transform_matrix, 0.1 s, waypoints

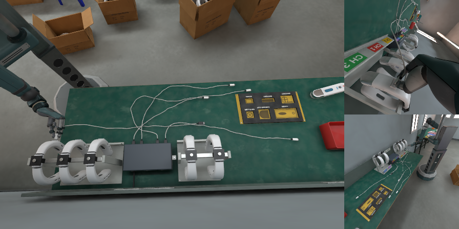R 147 615 178, 66 70 -28, -72 69 5, 0, tips 11 35 123, 17 56 125, 7 45 63. Base. Camera -105 1168 989, -22 -25 -94, -67 74 -3
matrix: -0.227 -0.720 0.656 0.147 -0.166 0.692 0.702 0.615 -0.960 0.051 -0.276 0.178; gripper: 0.000; thumb: 0.011 0.035 0.123; index: 0.017 0.056 0.125; middle: 0.007 0.045 0.063
base: 0.000 0.000 0.000

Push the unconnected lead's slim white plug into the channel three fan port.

matrix: -0.237 -0.717 0.655 0.147 -0.169 0.695 0.699 0.616 -0.957 0.055 -0.286 0.179; thumb: 0.017 0.059 0.113; index: 0.021 0.031 0.113
